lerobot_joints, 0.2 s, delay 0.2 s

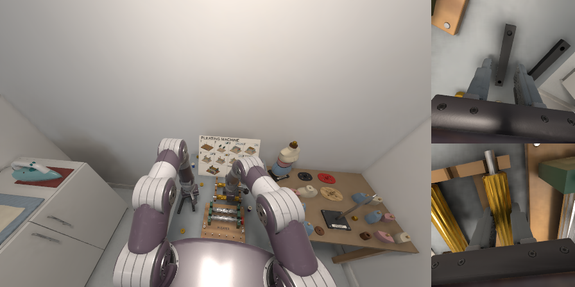R joints -21 61 31 68 -1 19 -69, 454 -39 31, 0 0 -100, -100 -2 0, 26. L joints 1 58 20 97 2 4 17, 415 195 53, 0 0 -100, -34 94 0, 36. Torso joints 840. Base. Camera 27 9 920, 72 7 -69, 10 -100 0
{"right_j1.pos": -21.1, "right_j2.pos": 60.9, "right_j3.pos": 31.3, "right_j4.pos": 68.5, "right_j5.pos": -0.9, "right_j6.pos": 19.1, "right_j7.pos": -69.0, "right_grip.pos": 28, "left_j1.pos": 1.0, "left_j2.pos": 58.2, "left_j3.pos": 20.2, "left_j4.pos": 97.2, "left_j5.pos": 1.9, "left_j6.pos": 4.4, "left_j7.pos": 17.1, "left_grip.pos": 39, "t1.pos": 839.7, "forward.pos": 0.0, "left.pos": 0.0, "turn_left.pos": 0.0}

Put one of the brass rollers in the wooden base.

{"right_j1.pos": -21.8, "right_j2.pos": 48.1, "right_j3.pos": 32.8, "right_j4.pos": 78.0, "right_j5.pos": -0.9, "right_j6.pos": 20.8, "right_j7.pos": -67.8, "right_grip.pos": 14, "left_j1.pos": 1.0, "left_j2.pos": 58.1, "left_j3.pos": 20.3, "left_j4.pos": 97.3, "left_j5.pos": 2.0, "left_j6.pos": 4.2, "left_j7.pos": 17.0, "left_grip.pos": 39, "t1.pos": 840.0, "forward.pos": 0.0, "left.pos": 0.0, "turn_left.pos": 0.0}
